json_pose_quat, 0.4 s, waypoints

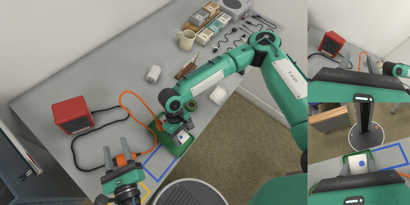R 397 -158 70, -56 6 -83, 11 99 0, 46. L 536 66 230, 87 -48 -9, -39 -79 48, 52. Camera 399 126 764, 25 -42 -87, -74 -66 10
{"right": {"position": [0.397, -0.158, 0.070], "rotation": [0.295, -0.050, -0.954, -0.017], "gripper": 0.046}, "left": {"position": [0.536, 0.066, 0.230], "rotation": [0.325, 0.738, -0.003, 0.592], "gripper": 0.052}}

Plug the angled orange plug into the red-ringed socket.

{"right": {"position": [0.397, -0.158, 0.064], "rotation": [0.290, -0.055, -0.955, -0.015], "gripper": 0.036}, "left": {"position": [0.537, 0.066, 0.230]}}
